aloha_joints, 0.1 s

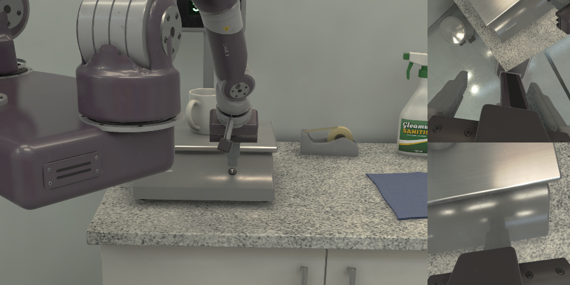R joints -27 38 61 46 60 10 -75, 526 87 97, 36 36 -86, 71 -71 0, 0. L joints 8 6 2 127 0 45 -8, 347 228 348, 0 0 -100, 0 -100 0, 94. Torso joints 906. Camera -412 -824 527, 67 69 -29, 72 -69 1
[0.134, 0.100, 0.036, 2.222, 0.000, 0.783, -0.135, 1.00, -0.472, 0.661, 1.070, 0.808, 1.049, 0.179, -1.315, 0.00, 0.906]

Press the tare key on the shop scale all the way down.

[0.135, 0.098, 0.036, 2.224, 0.000, 0.783, -0.135, 1.00, -0.474, 0.669, 1.073, 0.798, 1.051, 0.176, -1.316, 0.00, 0.906]
